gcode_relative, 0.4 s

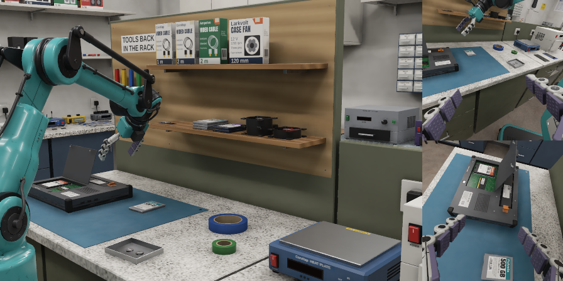R 724 -275 178, 47 48 -74, 71 -70 0, 100. L 442 111 200, 16 -93 -33, -89 -28 36, 116. Camera -830 -598 471, 99 1 -16, 1 -100 -1

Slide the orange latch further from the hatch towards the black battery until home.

M2
